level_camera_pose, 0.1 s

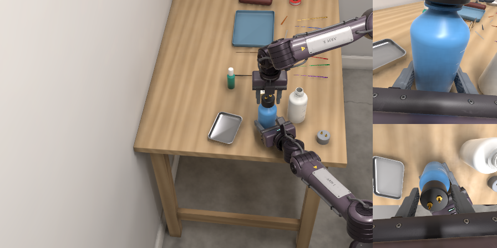R 170 1299 1129, 0 100 0, 100 0 -7, 55. L 167 1415 1131, -33 31 89, 94 0 35, 62. Camera 1450, -7 78 62, 100 8 0
R542825532500600500600500493055 L542854533467531589594500535062

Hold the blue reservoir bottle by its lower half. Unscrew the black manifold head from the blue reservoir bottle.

R542825532500600500589500454055 L542854533467531589594500535052
